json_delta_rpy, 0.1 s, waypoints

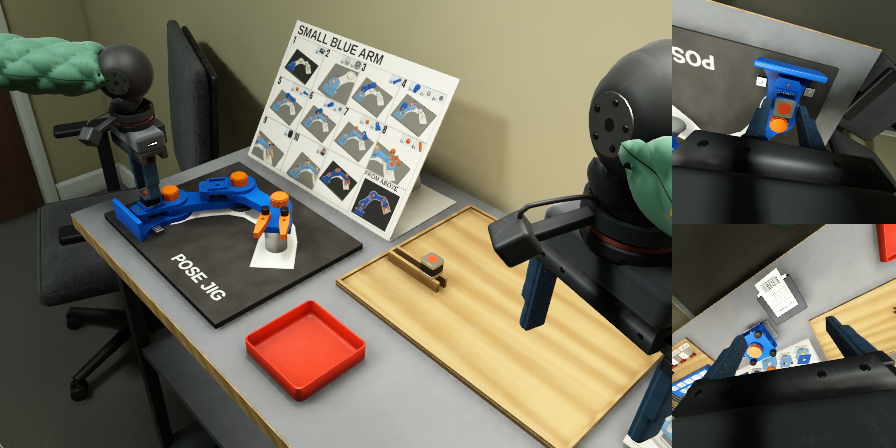R 526 -329 300, 0 0 -100, 32 95 0, 110. L 550 460 86, 0 0 -100, 3 100 0, 35. Base. Camera 160 -435 663, 56 59 -58, 73 -68 1

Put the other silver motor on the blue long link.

{"right": {"position": {"x": -0.7, "y": -0.6, "z": -0.4}, "rotation": {"roll": 0.0, "pitch": 0.0, "yaw": 0.3}}, "left": {"position": {"x": 15.1, "y": -27.8, "z": 30.0}, "rotation": {"roll": -0.1, "pitch": 0.0, "yaw": 6.1}, "grip": 0.42}}
